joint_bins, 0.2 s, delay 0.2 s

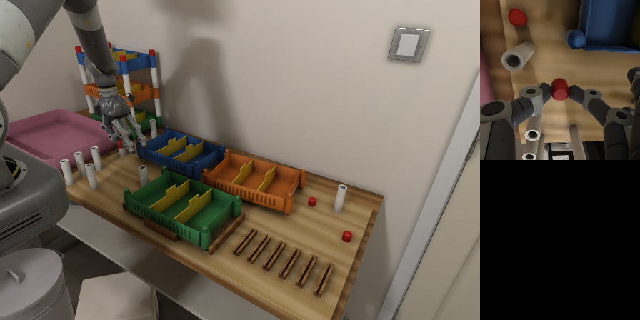R joints -23 53 17 87 -38 53 127, 568 334 909, 0 -6 -100, 0 -100 6, 19, tips 0 -22 175, 30 96 176, 0 20 178, -30 101 173. Torso joints 856. Camera -60 -571 1422, 74 45 -50, 53 -85 3

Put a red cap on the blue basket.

143 119 127 139 131 124 114 8 128 128 128 128 128 128 128 128 128 128 127 129 128
